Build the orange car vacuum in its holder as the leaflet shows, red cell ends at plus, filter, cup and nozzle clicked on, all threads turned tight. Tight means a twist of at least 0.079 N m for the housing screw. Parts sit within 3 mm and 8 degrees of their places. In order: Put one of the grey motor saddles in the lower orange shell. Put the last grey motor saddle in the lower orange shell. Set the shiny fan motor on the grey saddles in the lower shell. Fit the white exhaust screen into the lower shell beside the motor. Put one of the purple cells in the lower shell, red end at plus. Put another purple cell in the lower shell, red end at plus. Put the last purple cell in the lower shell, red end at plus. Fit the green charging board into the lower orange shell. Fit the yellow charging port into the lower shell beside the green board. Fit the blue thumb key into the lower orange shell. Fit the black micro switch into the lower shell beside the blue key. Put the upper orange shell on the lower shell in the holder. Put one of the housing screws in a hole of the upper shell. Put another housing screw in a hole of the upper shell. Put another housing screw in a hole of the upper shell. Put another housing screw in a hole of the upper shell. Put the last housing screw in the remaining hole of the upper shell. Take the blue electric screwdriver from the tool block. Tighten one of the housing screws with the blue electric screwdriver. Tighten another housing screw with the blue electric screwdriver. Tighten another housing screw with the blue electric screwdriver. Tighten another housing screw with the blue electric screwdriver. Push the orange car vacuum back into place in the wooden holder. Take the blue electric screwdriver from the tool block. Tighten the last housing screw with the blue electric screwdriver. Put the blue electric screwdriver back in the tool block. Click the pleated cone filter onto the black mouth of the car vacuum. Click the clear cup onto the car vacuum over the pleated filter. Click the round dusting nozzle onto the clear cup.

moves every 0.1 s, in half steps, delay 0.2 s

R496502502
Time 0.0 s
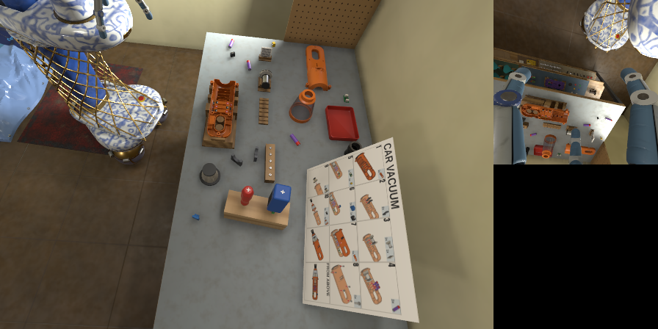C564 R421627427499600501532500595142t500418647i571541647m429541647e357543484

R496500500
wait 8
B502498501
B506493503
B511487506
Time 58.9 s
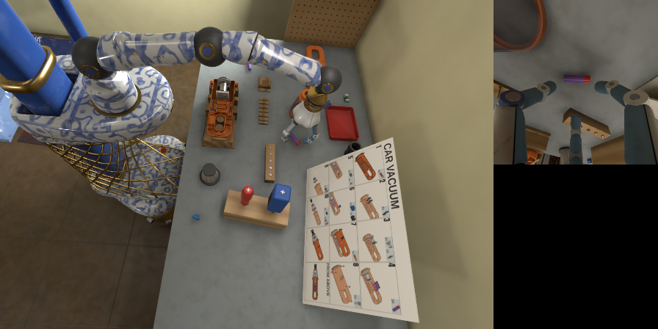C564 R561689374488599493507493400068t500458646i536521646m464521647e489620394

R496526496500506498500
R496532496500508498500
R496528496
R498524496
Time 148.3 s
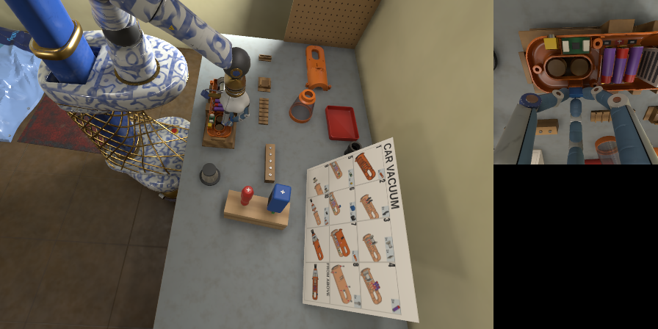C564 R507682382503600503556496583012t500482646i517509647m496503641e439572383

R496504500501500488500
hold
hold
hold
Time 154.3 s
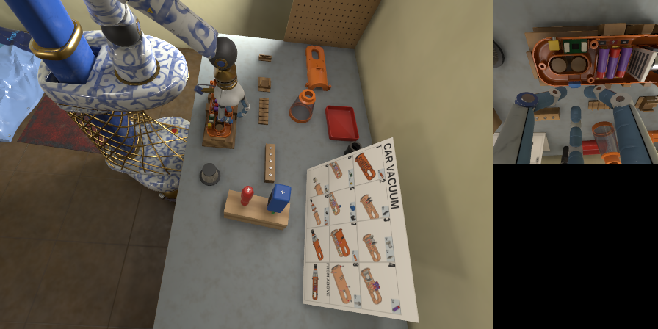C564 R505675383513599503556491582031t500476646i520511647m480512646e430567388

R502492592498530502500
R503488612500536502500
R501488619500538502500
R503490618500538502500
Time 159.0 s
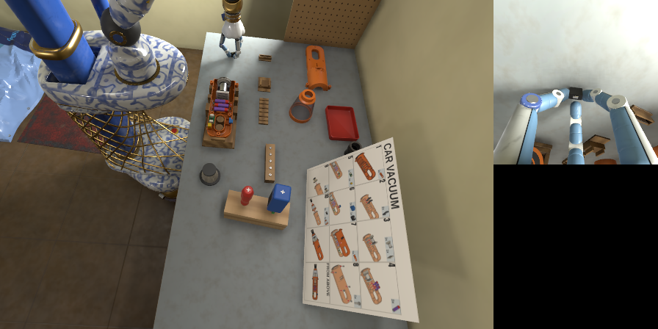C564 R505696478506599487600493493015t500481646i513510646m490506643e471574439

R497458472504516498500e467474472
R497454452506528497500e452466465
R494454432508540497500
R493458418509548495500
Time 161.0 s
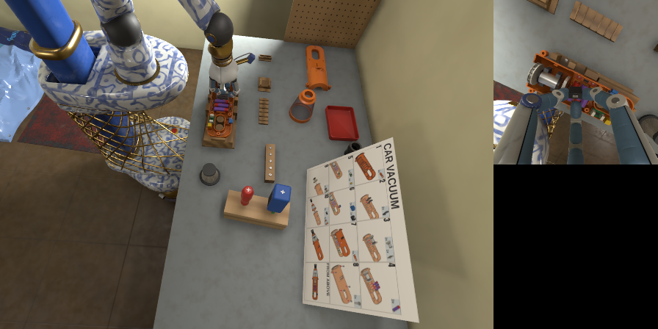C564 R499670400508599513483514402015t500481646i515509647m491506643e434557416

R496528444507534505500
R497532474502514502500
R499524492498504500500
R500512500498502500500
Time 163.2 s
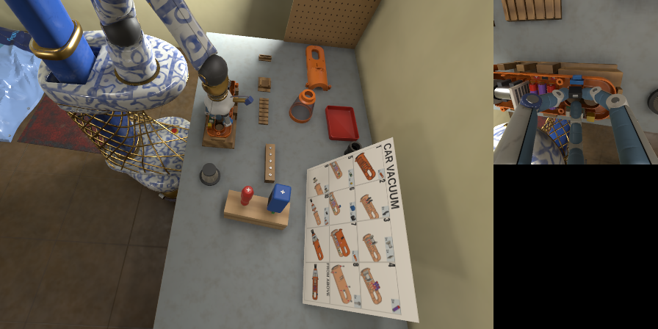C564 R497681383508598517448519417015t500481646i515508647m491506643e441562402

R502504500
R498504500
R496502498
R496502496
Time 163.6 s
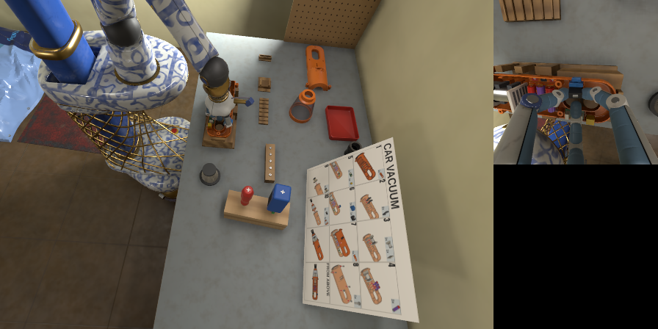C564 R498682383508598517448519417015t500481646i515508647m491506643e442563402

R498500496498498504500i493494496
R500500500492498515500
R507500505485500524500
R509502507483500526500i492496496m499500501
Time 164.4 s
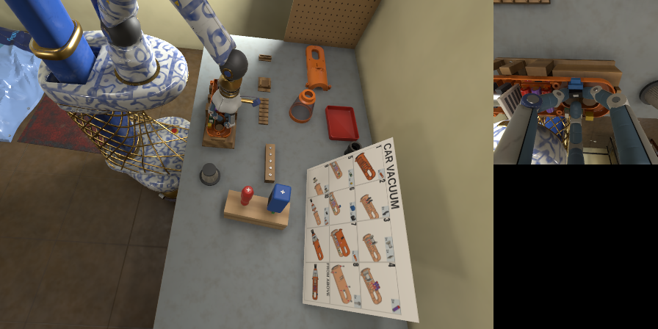C564 R498682383488599504448497415016t500482646i517509647m490506644e450565405

Rt500502499i496496498m498501501
hold
hold
Rt500502500i498498499
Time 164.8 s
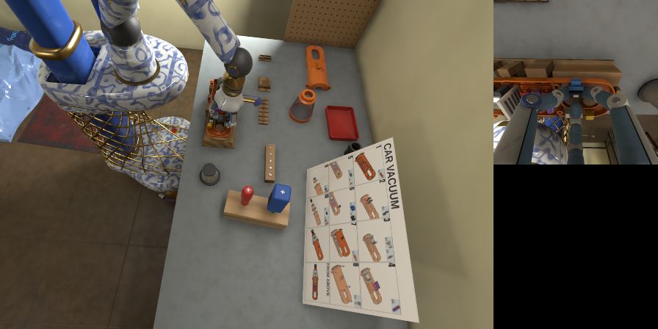C564 R499682383486599502448494415018t500481646i516509647m488507645e452565406

Rt500501500i500499500m501500499
Rt500499500i501500500m500500499
Rt500498500i502501500m499501500
Rt500497500i502501500m497501500
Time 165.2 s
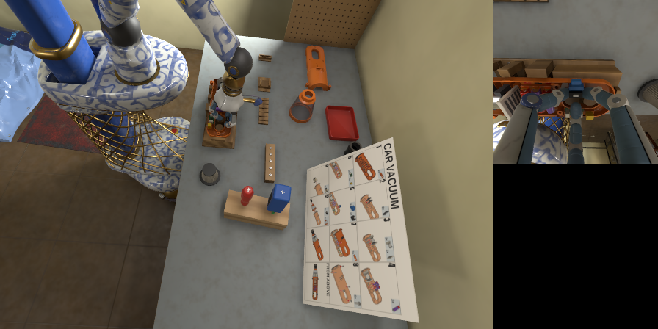C564 R499682383486599502448494415019t500481647i516510647m488507645e452565406

Ri502501499m497501500
Ri503501500m497502501
Ri502501500m496502502
R500498500m496502502
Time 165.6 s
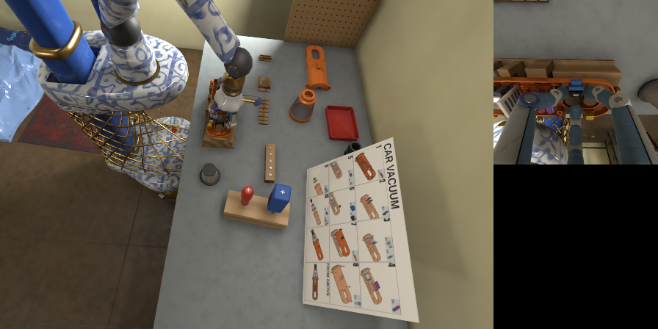C564 R499682383486599502448494415024t500478647i518511647m485508644e452565406

R500492500m497502501
R500484500
R502474500m499501500
R502468500
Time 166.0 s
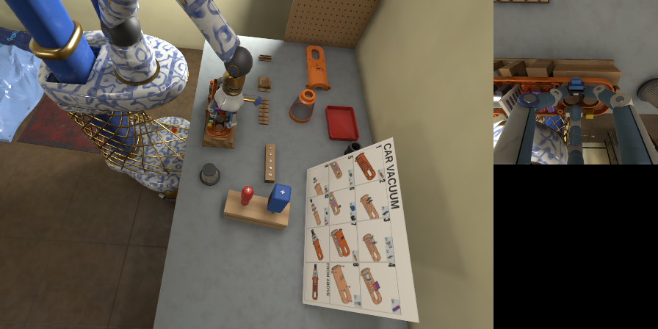C564 R499681383486599502448494415028t500478647i520512647m482510646e451565406

R502472500
R500482500
hold
R500498500
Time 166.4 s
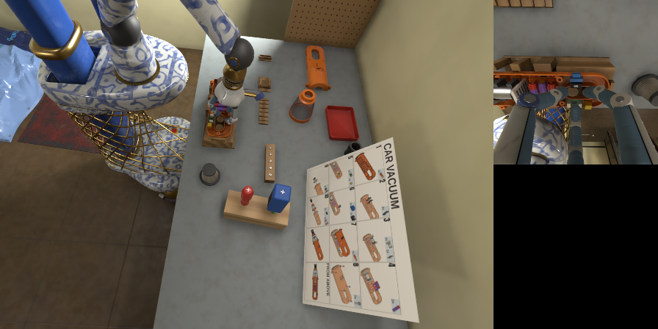C564 R499675383486599502448494415029t500478647i520512647m481511646e449563408

hold
hold
R515498512500494498500t500494500i504502500m495503500
R535496528501488494500t500489500i509505500m490506500
R557494546501482490500t500484500i513508499m486508500
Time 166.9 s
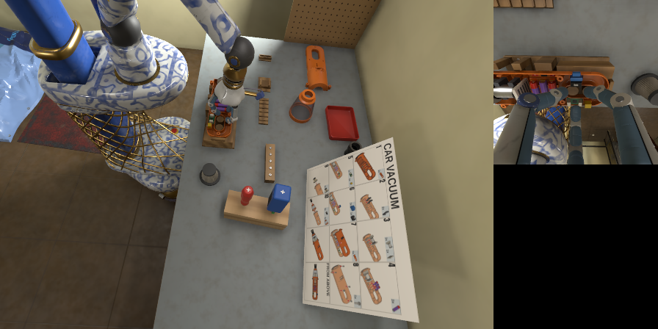C564 R499675383486599502448494415029t500478647i520512647m481511646e448563408

R575490560500476486500t500483500i516509500m484509501e515506506
R586490569500472484500t500482500i516509500m484509500e519508506
R588490571500472484500t500482500i517509500m483510500
R588490571500472482500t500482500i517510500m483510500
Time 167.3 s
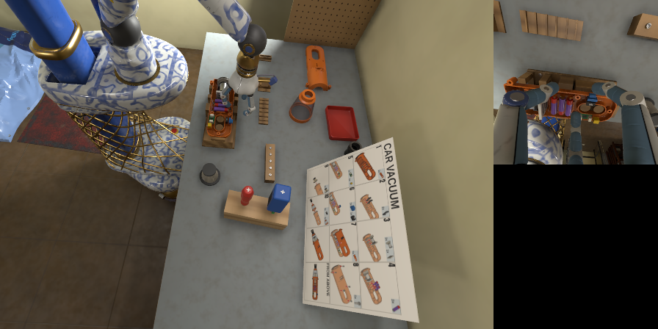C564 R513673394494600501461498408063t500459647i534520647m466520647e451564410

R586492569498470482500t500482500i517510500m483510500
R586492569498470482500
R588496569498472482500
R588500571496472482500
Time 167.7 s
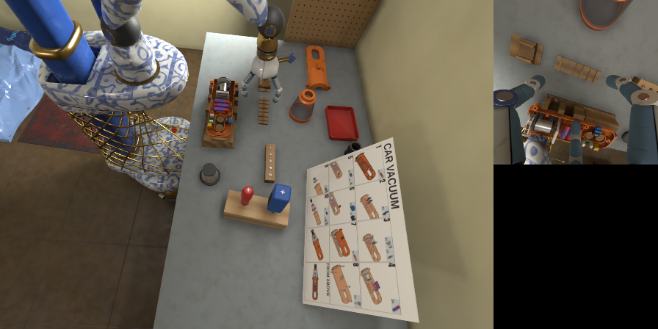C564 R533671410506600500483501402109t500437647i554531647m446531647e458566413

R586504571494472483500
R586508571494472483500
R588510569494470483500e550536518
R588514569492470483500e551540522
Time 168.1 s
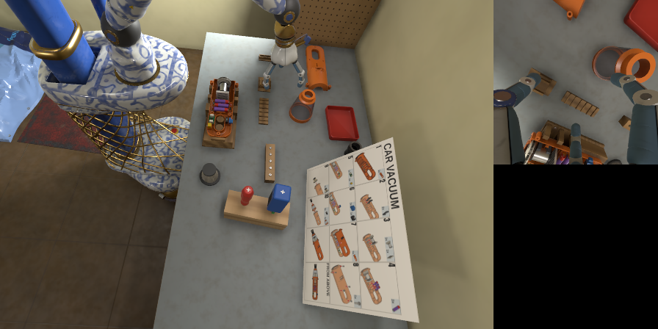C564 R552672425517598499504499400117t500433647i558533647m442533647e467572417

R588514569490472483500e552544530
R586516571490474483500
R588518569490474481500
R588524565490474481500
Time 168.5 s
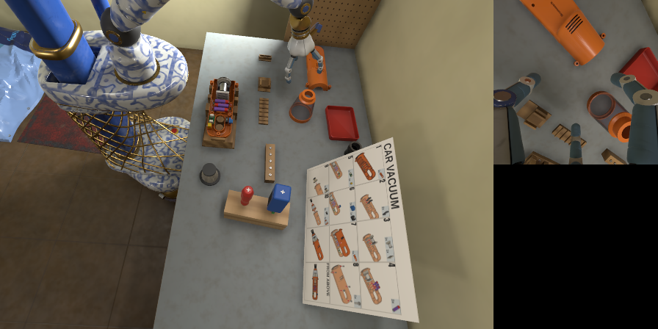C564 R571675440528596498524491403118t500433647i558533647m442534647e479581422

R581530557490476485500
R558536536493486491500
R534534514497494494500
R516522500
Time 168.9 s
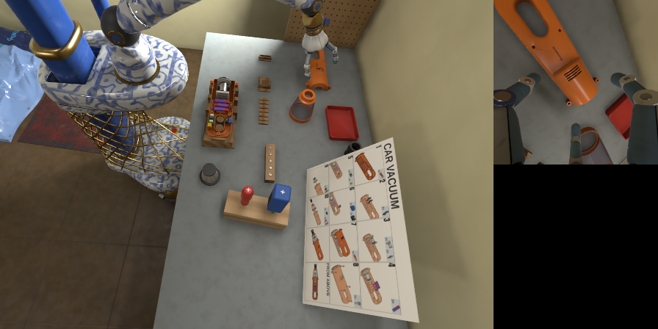C564 R589681454538593498540482410118t500433647i558533647m442534647e490595431

R508512497500500496500
hold
hold
hold
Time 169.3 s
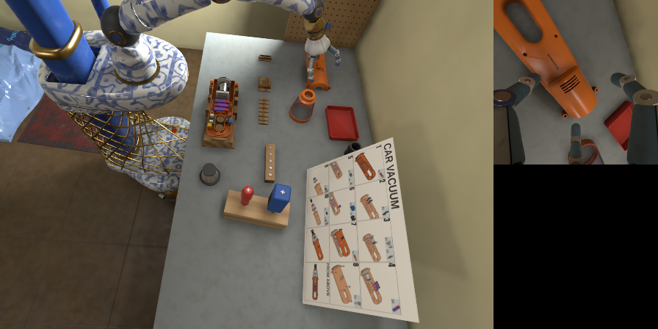C564 R592685455540592498540480411118t500433647i558533647m442534647e493601433

R508496495
R517496488500498500500
R530506483
R538516482500498500500
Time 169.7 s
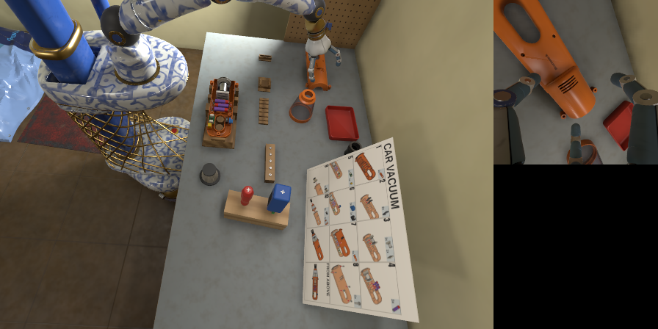C564 R593684454540591498541480411118t500433647i558533647m442534647e493601433

R533526486
R521528494
R512520499
R506512501
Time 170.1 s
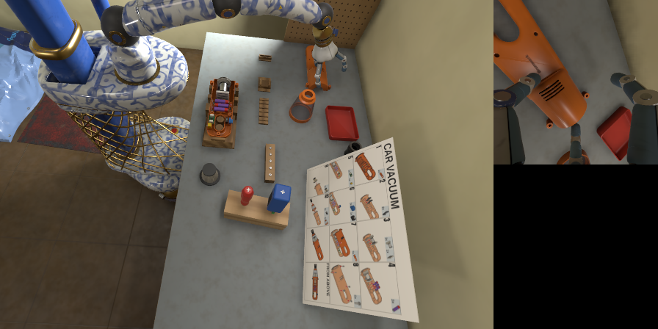C564 R600689451540592498542480411118t500433647i558533647m442534647e497611433

hold
R502500500
hold
hold
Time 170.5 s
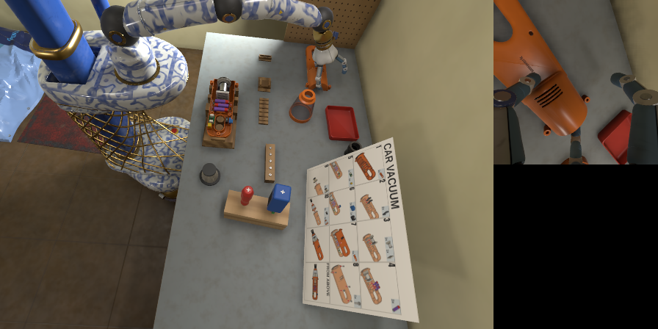C564 R601691451540592498542480411118t500433647i558533647m442534647e498615434

Rt500505500i499499500m502499500
Rt500507500i494497500m506496500
Rt500506500i491495500m509495500
Rm504498500
Rt500497500i497498500m498501500
Rt500499500m502498500
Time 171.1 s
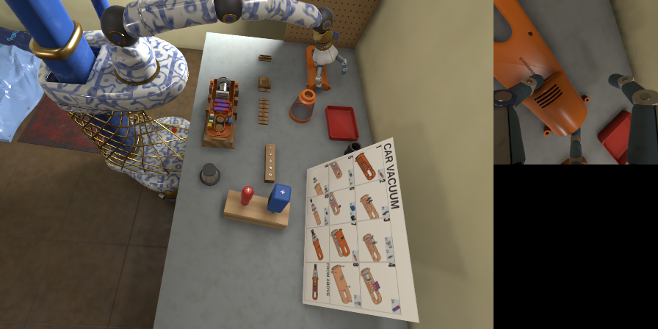C564 R602691451540592498542480411108t500438647i553531647m446532647e499615434

Rt500503500i495497500m508495500
Rt500509500i490494499m514491500
hold
R498494500t500511500i491495499m512490500
R498488500
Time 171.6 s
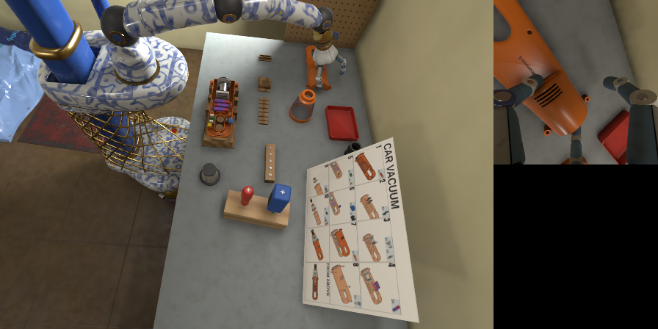C564 R602691451540592498542480411101t500437647i546527647m449531647e499615434

R494480499m510488500
R488472497500496500500t500508500i502501500m506489500
R471470489500490500500t500506500i505503501m504490500
R452472483500484502500t500505500i506503501m503491500
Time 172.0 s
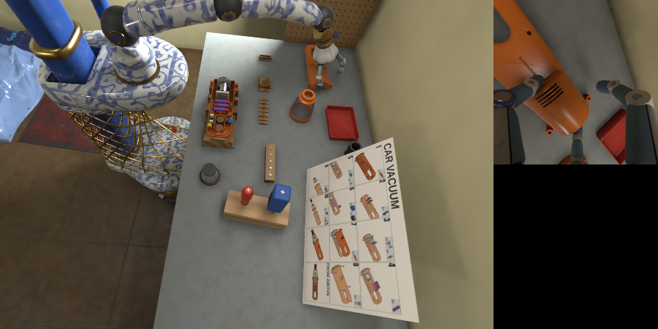C564 R601689451540591498541480411093t500439646i538522646m451533647e498613434

R429480474500476502500t500504500i505503500m502492500e457418438
R418492469500472502500i504502500m503494500e450422431
R437506477500478500500t500504501i503502500m503495500e466454451
R466518488500488502500
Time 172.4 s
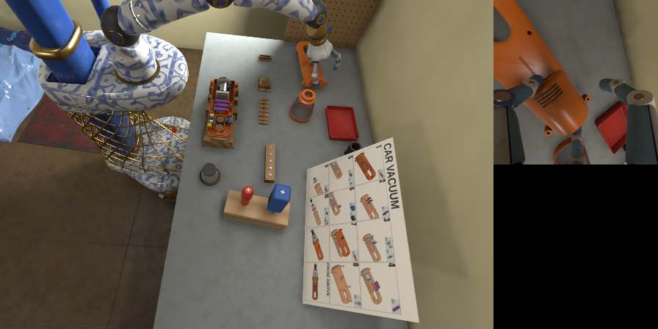C564 R591683447541591503552479417098t500438646i543525647m449531646e491598425

R485518494t500503500i502501500
R494510497502498502500t500506500i499499500m506494500
R496504498t500510500i494496499m510491500
Rt500511500i492495499m512490500
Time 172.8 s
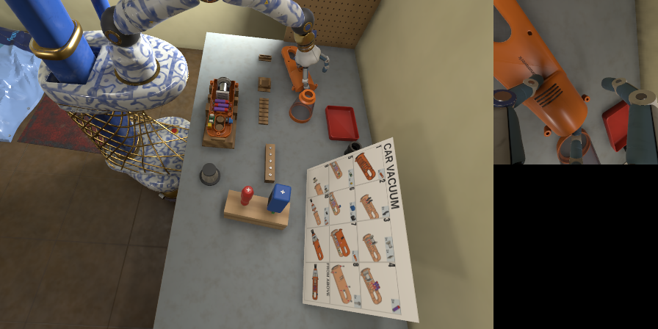C564 R582686444540591507561479423101t500437647i546526647m448531646e487592419

hold
Rt500508501i499500501m508490501
Rt500506501i503502501m504490501
Rt500505501i505503501m503491501
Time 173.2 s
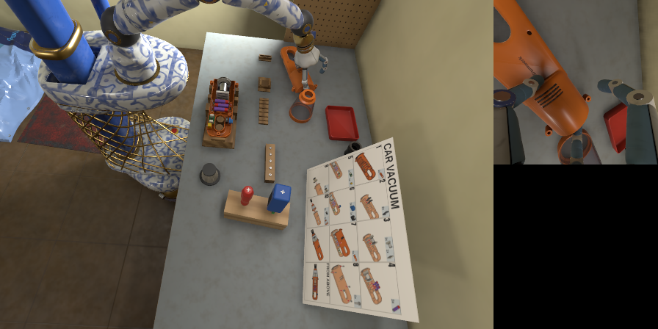C564 R582686444540591508561480423094t500439646i539522646m450532646e487592418

Rt500504500i505503500m503493500
R500504500t500504500i504503500m503494500
R502508500502500502500t500503500i503502500m503495500
R502512502504500504500
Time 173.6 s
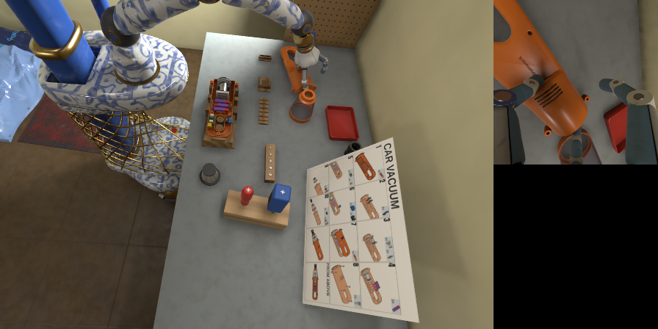C564 R582686444540591508561480423099t500438647i543525647m448531647e487592418

R502516502t500505501m505494501
R502512502t500508500i496497499m509492500
R502508502t500511500i492495499m512490500
R500504500
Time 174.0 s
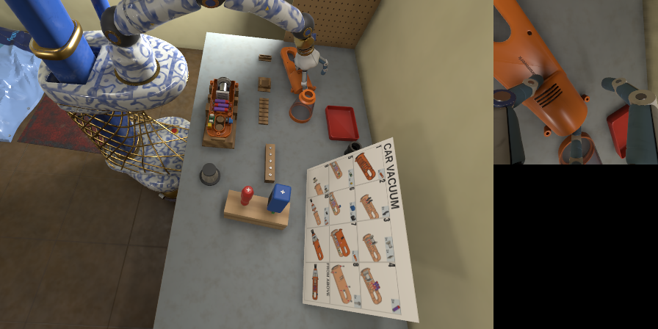C564 R582689444538592509561482423101t500437646i546526647m448531646e488594417

Rt500509500i496498500m510489500
Rt500507500i502501500m506489500
Rt500505501i504503501m504490501
Rt500504500m503494500
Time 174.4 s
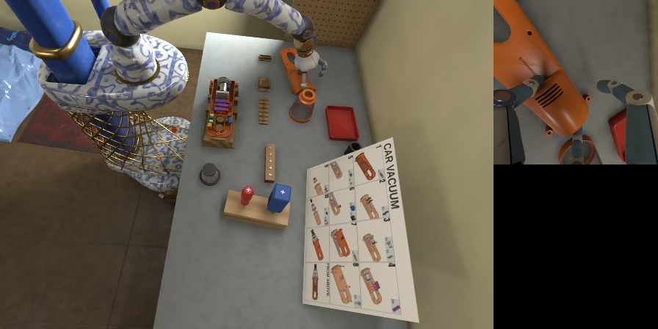C564 R582691444538592509561482423094t500439646i539522646m450532646e488595417

Rt500502500i499500500m502498500
Rt500501500i497498499m501501500
Rt500499500i498498499m500501500
Rt500498500i501500500m499501500
